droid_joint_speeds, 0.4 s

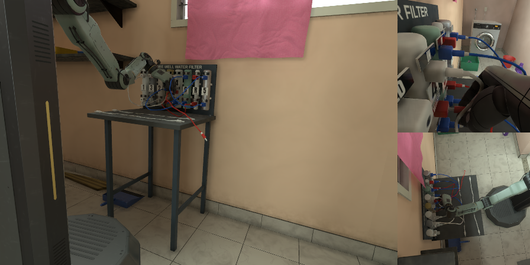R joints -4 46 74 -49 -106 109, 783 -125 870, 47 -22 -86, -42 -91 0, 0, tips 16 45 148, 22 70 150, 8 54 76, -14 51 67. Torso joints 455. Base. Camera -565 -648 887, 95 23 -20, 24 -97 5

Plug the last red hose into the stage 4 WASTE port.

[0.00, 0.02, -0.06, 0.01, 0.02, 0.02, 1.00, 0.000, 0.000, 0.000, 0.000, 0.000, 0.000, 0.000, 0.000, 0.000, 0.000, 0.000, 0.000, 0.000, 0.000, 0.000, 0.000]
